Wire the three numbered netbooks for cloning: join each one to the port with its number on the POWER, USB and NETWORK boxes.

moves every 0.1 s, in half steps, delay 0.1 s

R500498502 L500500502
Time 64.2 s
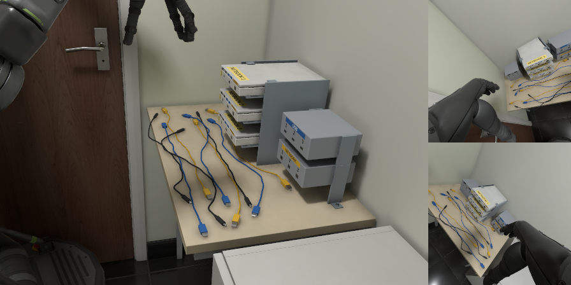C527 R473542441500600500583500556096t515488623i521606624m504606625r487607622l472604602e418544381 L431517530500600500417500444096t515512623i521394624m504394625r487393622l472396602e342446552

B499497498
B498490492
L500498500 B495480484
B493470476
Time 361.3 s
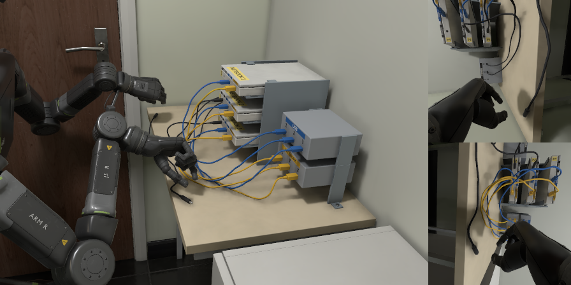C527 R488631450563561452566490574009t515530624i515564625m507543575r490540566l479539560e439646390 L452630573520561576402510517009t515470625i515436626m506457574r490460566l478461559e354642553

R493520495 L490526509
R499508497 L497510501
L501504498
hold
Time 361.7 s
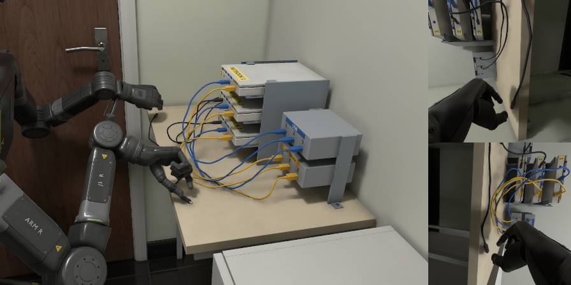C527 R487635449563561452566490574009t515530624i515564625m507543575r490540566l479539560e437647389 L451635575518561577402510515010t515470624i515436626m506457574r490460566l478461559e351643552

L499498497
hold
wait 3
R498496495 L500496496
hold
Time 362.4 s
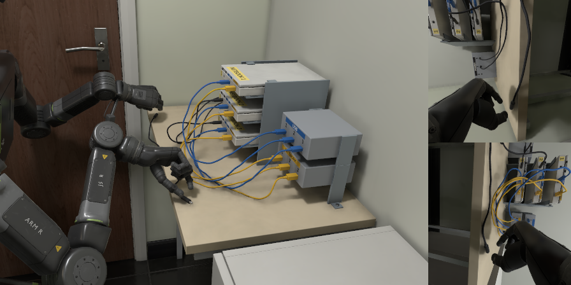C527 R487635449563561452566490574009t515530624i515564625m507543575r490540566l479539560e437647389 L451635575518561577402510515010t515470624i515436626m506457574r490460566l478461559e351643552

R498498495
hold
R499498497500502500500
hold
R499500497 L499500497
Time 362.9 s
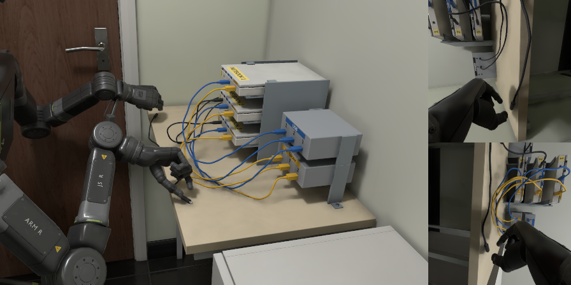C527 R487635449563561451567490574009t515530624i515564625m507543575r490540566l479539560e437647389 L451635574518561577402510515010t515470624i515436626m506457574r490460566l478461559e351643552

R499506497 L499504497
R499514497 L499512497
R499522497 L499522497500502500500
R499528497 L499528497
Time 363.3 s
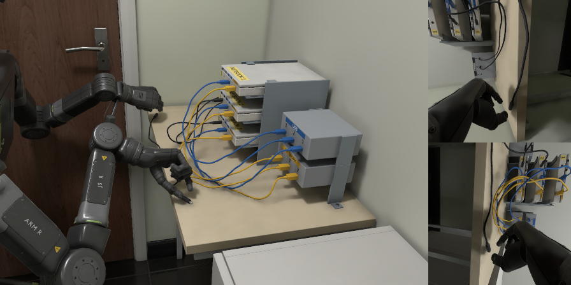C527 R487637449563561451567490574009t515530624i515564625m507543575r490540566l479539560e436648388 L451637574518561577402510515010t515470624i515436626m506457574r490460566l478461559e350644551

R499528497 L499526497
R499522497 L499520497
R501514498 L499512497
L500510500
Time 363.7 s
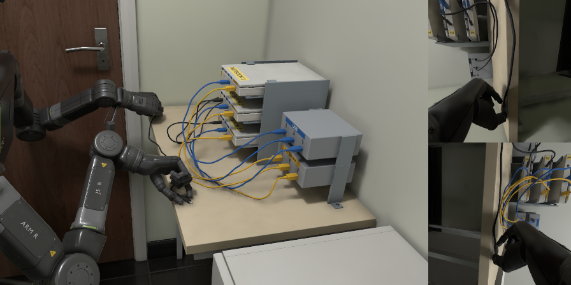C527 R486641449563560451567490574008t512531624i515564625m507543575r490540566l479539560e434649386 L451641574519561577402510516009t512469624i515436626m506457574r490460566l478461559e348645549

Rt505498501 L502508501
Rt506498501 Lt505502501
Rt506501501i500499500 Lt505500501i500504500
Rt504504500i500496500 Lt505496501i501506500
Lt504496501i501507500
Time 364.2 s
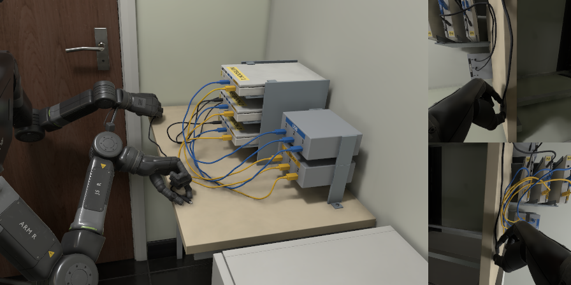C527 R486642449563560451567490574007t511531624i515563625m507543575r490540566l479539560e434649386 L451642574519561577402510516008t511469624i515437626m506457574r490460566l478461559e348645549

R503508497t504505500i500495500 Lt504495500i501508499
Rt504505500i501494500 Lt504493500i501509499
Ri501494500 Lt504493500i501510499
Rt504505500i501492499
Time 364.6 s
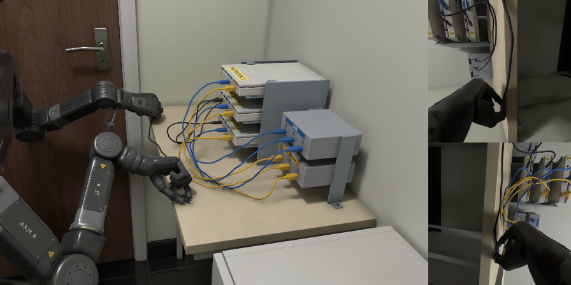C527 R486642449563560451567489574002t511535624i515561626m507543575r490540566l479539560e434649386 L451641574519560577402511516002t512465625i515440627m506456574r490460566l478461559e348645549

Ri501491499 Lt503497499i501507498
Rt503505500i501491499 Lt504494498i502511497m500500499r500500499l501500499
Rt503503499i501493498m500500499 Lt504491497i502513496m500500497r500500497l501500497
Rt504508498i502489496m500500497r500500497l500500498 Li502511496
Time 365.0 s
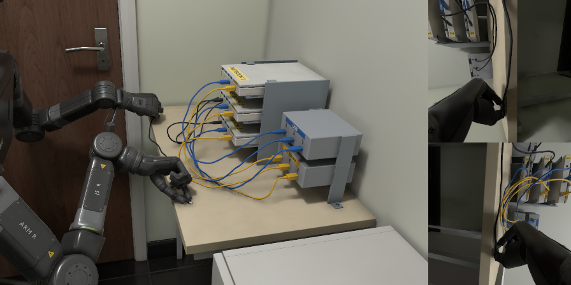C527 R487642449563560451567489574000t512537625i516558627m507543575r490540566l479539560e434649386 L451641574520560577402511516000t511464625i516444627m506456574r490460566l479461559e348645549

Rt504508497i502489496 Lm500500497r500500497
R499508497i501491496m500500497r500500497l501500497 Li502509497m500500497r500500497l500500498
R499504497i501492496m500500497r500500497 L497502501
R499498497m500500497r500500497l501501498 L497496501t505490497m500500497r500500497l500499498
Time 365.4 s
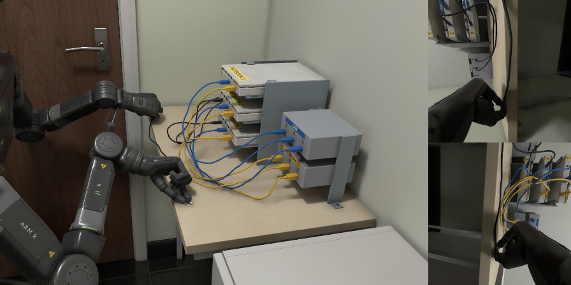C527 R487642449563560451567489574000t512536624i516556627m507543571r490540563l479539557e434649386 L451641574520560577402511516000t511465625i516445626m506456570r490460562l479460556e348645549

R500490496m500500497r500500497l500500498 L498490499
R500482496 L498482499i501508497m500500497r500499497l501499498
R499478497t502506499i501492498m500500497r500501497l500500498 L498478499t503490497i500506497m500500497l500499498
R499480497t501504499i501495499m500500497r500501498 L498480499t503491498i500503499m500499498
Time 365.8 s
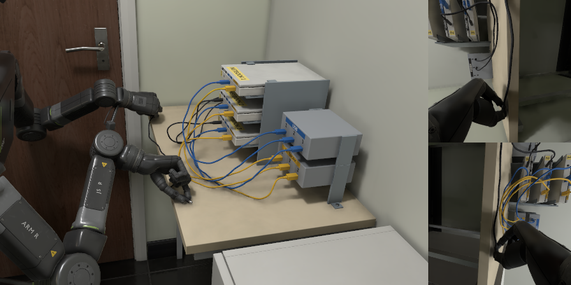C527 R487640449563561451567490574000t514536624i516557626m507544568r490540560l479539555e435649387 L451640574519561577402510516000t513467625i517447626m506456567r490459559l479459553e349644551

R499488497t501505499m500501498r500502499l500501499 L499486497r499499500l500500501
Rm500500501r500501501 Lm500500502r500499501
R498498499l500500501 Lt502491498r500500502
hold
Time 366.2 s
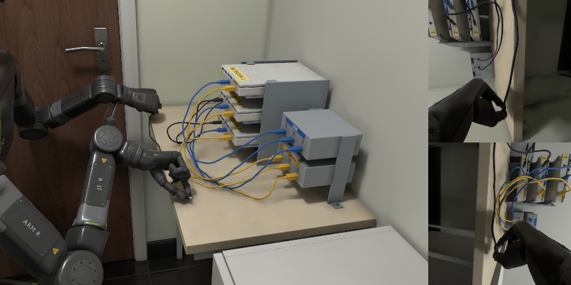C527 R487638449563561451567490574000t514536625i516557626m507544567r490542559l478540554e436648388 L451638574519561577402510516001t514467625i517447626m506456566r490458559l478459554e350643551

hold
hold
L499496497e507514483
Le517536457
Le528550436
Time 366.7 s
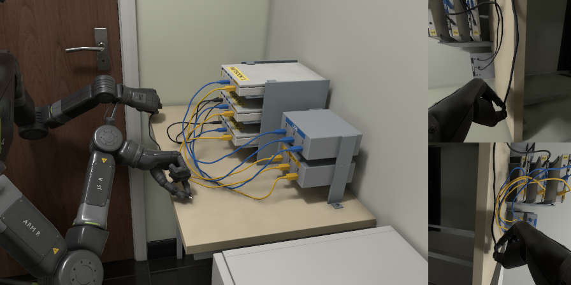C527 R487638449563561451567490574000t514536625i516557626m507544567r490542560l478540554e436648388 L451637574519561577402510516001t514467625i517447626m506456567r490459560l478459554e351646548

L501498498e534550427
Le537544425
Le540538423
Le543534420
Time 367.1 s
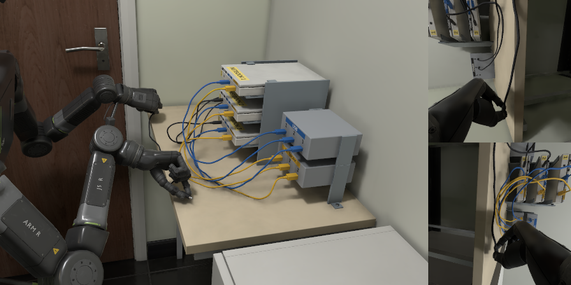C527 R487638449563561451567490574000t514536625i516557626m507544567r490542560l478540554e436648388 L451637574519561577402510516001t514467625i517447626m506456567r490459560l478459554e359655533

Le547528422
Le550522421
Le547516426
hold
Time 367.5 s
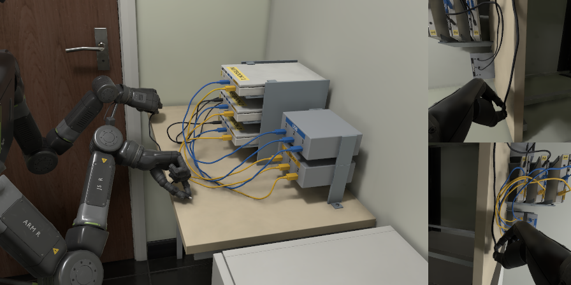C527 R487638449563561451567490574000t514536625i516557626m507544567r490542560l478540554e436648388 L451638574519561577402510516001t514467625i517447626m506456567r490459560l478459554e368660518

hold
hold
R498488499 L501486498t500490497m500500501l500501501
R497476503500498500500 L504474495e510494523
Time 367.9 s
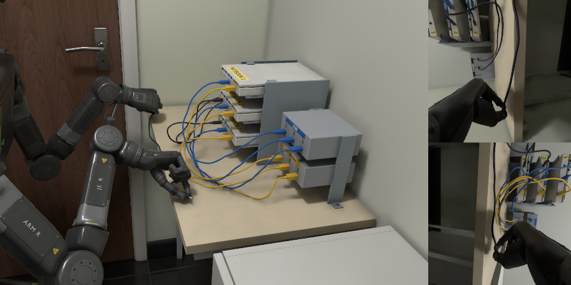C527 R487638449563561451567490574000t514536625i516557626m507544567r490542560l478540554e436648388 L451637574519561577402510516001t514467625i517447626m506456567r490459560l478459554e370660516

R493450512502496501500 L515452495502506501500e519484553
R489428521502492501500 L526438495505512504500e535474566
R485408537500484500500 L533428498508522507500e548464572
R478402549500478500500 L535434499508528512500
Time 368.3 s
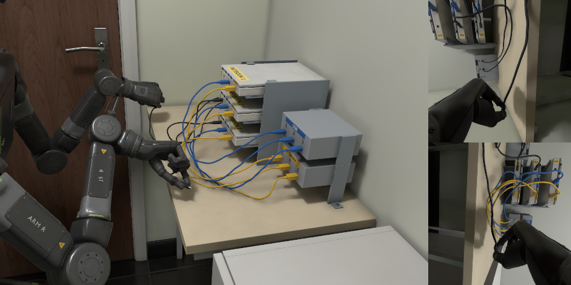C527 R485627452564561454564490576000t514536625i516557626m507544567r490542560l478540554e441644396 L455628574522560577403508522000t512467625i517447626m506456568r490459560l478460555e376656528

R473402560500470500500 L540444503510534513500
R471410566499468502500 L545458507512536513500t503488497i500504498m500500499
R470418574499464502500 L548468509512536513500t503487497r500499499l501499499
R469428580500462500500e530444558 L550478510512536513500t503486496i501505498m500500498l501499498
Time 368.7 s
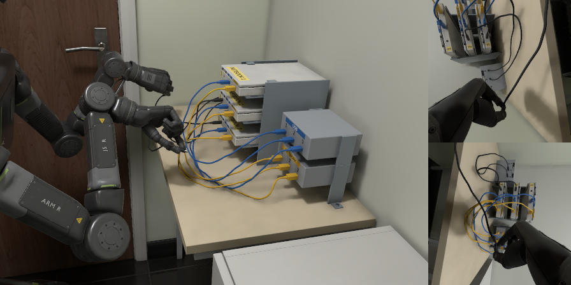C527 R481609466572561467547491588000t514536625i516557626m507544567r490542560l478540554e448635412 L464618575534557575410496544000t512467625i516447626m506456568r490459560l478460555e383647541

R470436583500460500500e544430535 L550486510512536513500i501506497m500500497r500499498
R471442586502460501500t500507498i501494498e553416519 L551492512512538513500t503486496i501507497r499499497l500499498
R473450588501460503500t499508497i501492497m500500499l501500499e551412512 L551496512512538513500t503485496i501507497m500499497
R474454591501460503500t500509497m500501498r500500499l500501499e546410510 L549498513512536513500i501507497l500499498
